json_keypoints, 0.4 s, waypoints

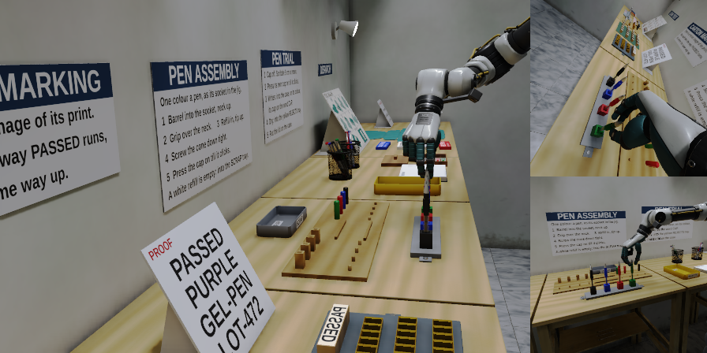R 385 -390 131, 0 -1 -100, 93 37 -1, 15, tips 15 32 124, 24 62 125, 7 62 125, -10 41 64, -21 39 58. Base. Camera 1478 355 394, -62 -76 -20, -77 64 -5
{"arm": {"points": [385.7, -388.3, 251.2, 368.8, -396.2, 131.3, 401.6, -383.1, 131.1], "thumb": [15.0, 31.7, 124.3], "index": [24.1, 61.9, 125.3], "middle": [6.6, 62.1, 125.0], "ring": [-10.2, 40.8, 63.6], "little": [-21.2, 38.9, 58.3]}, "base": [0.0, 0.0, 0.000]}

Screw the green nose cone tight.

{"arm": {"points": [386.2, -390.2, 250.6, 376.6, -405.5, 130.7, 395.5, -375.7, 130.5], "thumb": [14.7, 31.4, 124.3], "index": [24.1, 62.0, 125.3], "middle": [6.3, 61.8, 125.0], "ring": [-10.2, 40.8, 65.3], "little": [-20.8, 39.1, 58.9]}}
